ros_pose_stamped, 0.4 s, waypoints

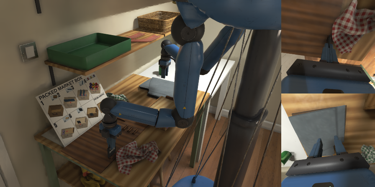R 573 -276 156, 0 0 -100, -33 95 0, 40. L 317 404 78, 0 0 -100, -97 -25 0, 3. Base. Camera -367 870 815, 63 -61 -48, -69 -72 0
right_pose: {position: {x: 0.5728, y: -0.2760, z: 0.1556}, orientation: {x: -0.166, y: 0.986, z: 0.001, w: 0.001}}
right_gripper: {position: 0.0401}
left_pose: {position: {x: 0.3166, y: 0.4040, z: 0.0783}, orientation: {x: -0.789, y: 0.614, z: 0.001, w: 0.001}}
left_gripper: {position: 0.0029}
base: {forward: 0.0000, left: 0.0000, turn_left: 0.000}

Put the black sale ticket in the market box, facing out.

right_pose: {position: {x: 0.5728, y: -0.2761, z: 0.1556}, orientation: {x: -0.166, y: 0.986, z: 0.001, w: 0.002}}
left_pose: {position: {x: 0.3106, y: 0.3821, z: 0.1303}, orientation: {x: -0.790, y: 0.614, z: 0.002, w: 0.000}}
left_gripper: {position: 0.0000}
base: {forward: 0.0000, left: 0.0002, turn_left: 0.001}
